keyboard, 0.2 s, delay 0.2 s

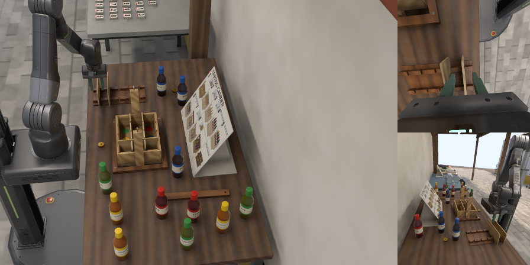R -436 1397 1672, 0 100 0, -99 0 -15, 40. Base. Camera 1500, 3 71 70, 100 -4 0

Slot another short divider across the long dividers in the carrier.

> f14
